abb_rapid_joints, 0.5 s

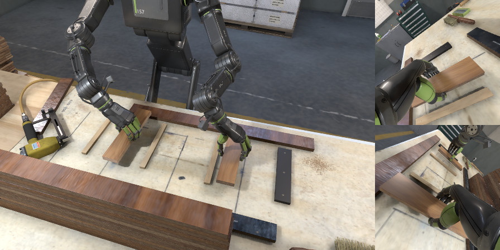R joints 69 2 -78 41 102 -58 -61, 563 73 55, -1 4 -100, 3 100 3, 55, tips 15 12 124, 21 81 126, 4 82 125, -12 82 122, -28 77 109. L joints 41 31 -25 67 -1 -96 95, 566 469 57, 12 5 -99, 1 -100 -5, 54, tips 16 -13 125, 21 -83 125, 5 -83 125, -13 -84 121, -28 -80 110. Torso joints 434. Camera 1214 495 785, -70 -20 -68, -28 96 0
T_ROB_R: MoveAbsJ [68.6,1.7,-78.0,41.2,101.8,-58.4,-61.4], vmax, fine, tool0;
T_ROB_R: g_MoveTo 54.6;
T_ROB_R: Set_thumb [15.2,11.8,124.4];
T_ROB_R: Set_index [20.6,81.3,125.6];
T_ROB_R: Set_middle [3.7,81.6,125.4];
T_ROB_R: Set_ring [-12.4,81.7,121.8];
T_ROB_R: Set_little [-27.6,77.4,109.1];
T_ROB_L: MoveAbsJ [41.0,31.4,-24.6,67.4,-1.0,-96.1,94.5], vmax, fine, tool0;
T_ROB_L: g_MoveTo 54.5;
T_ROB_L: Set_thumb [15.6,-13.5,124.6];
T_ROB_L: Set_index [21.3,-82.6,125.4];
T_ROB_L: Set_middle [4.5,-83.4,124.9];
T_ROB_L: Set_ring [-12.6,-84.0,121.5];
T_ROB_L: Set_little [-28.0,-79.5,109.7];
Set_torso [434.5];

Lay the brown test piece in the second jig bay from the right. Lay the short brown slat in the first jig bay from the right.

T_ROB_R: MoveAbsJ [66.8,19.9,-76.3,56.6,104.9,-63.4,-68.7], vmax, fine, tool0;
T_ROB_R: g_MoveTo 39.6;
T_ROB_R: Set_thumb [16.2,41.8,118.5];
T_ROB_R: Set_index [20.6,65.3,123.6];
T_ROB_R: Set_middle [4.7,71.5,123.4];
T_ROB_R: Set_ring [-12.3,76.8,120.9];
T_ROB_R: Set_little [-27.6,77.9,109.1];
T_ROB_L: MoveAbsJ [41.0,31.5,-24.5,67.6,-1.0,-96.2,94.5], vmax, fine, tool0;
T_ROB_L: g_MoveTo 40.0;
T_ROB_L: Set_thumb [16.6,-39.5,119.6];
T_ROB_L: Set_index [20.3,-68.5,124.4];
T_ROB_L: Set_middle [4.5,-75.1,124.1];
T_ROB_L: Set_ring [-12.4,-80.7,121.0];
T_ROB_L: Set_little [-28.0,-79.4,109.7];
